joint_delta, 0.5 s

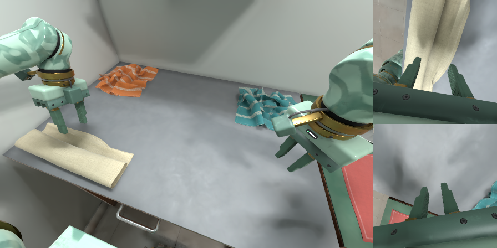R joints 111 41 -81 126 -122 121 -86, 432 -141 893, 0 0 -100, 77 64 -1, 24. L joints 91 83 -69 114 161 -147 4, 384 423 861, -35 0 -94, 94 1 -35, 52. Torso joints 163. Base. Head 18 50. Camera 224 24 1189, 61 20 -77, 31 -95 0

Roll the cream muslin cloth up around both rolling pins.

L527465542486439540526500 B500500500
